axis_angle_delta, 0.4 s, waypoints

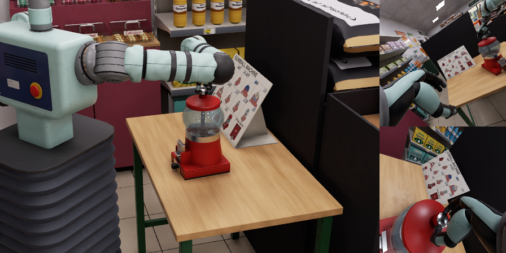R 519 -224 300, -14 2 -99, 99 -9 -14, 14, tips 15 21 90, 15 59 92, 6 38 53. L 404 335 372, 11 -34 -93, -88 41 -25, 44, tips 12 -11 105, 18 -67 105, 3 -68 105. Base. Camera -1063 -1230 1037, 75 51 -42, 56 -83 0

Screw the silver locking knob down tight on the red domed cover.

right position: -0.1 0.2 0.0; rotation: 0.00 0.00 -1.00 47.6; gripper: 0.0; thumb: 0.1 1.1 -0.4; index: 0.2 -1.5 -0.7; middle: 0.0 0.0 0.0
left position: 0.0 0.0 0.0; rotation: -0.34 -0.94 0.09 0.3; gripper: 4.4; thumb: 0.0 0.0 0.0; index: 0.0 0.0 0.0; middle: 0.0 0.0 0.0
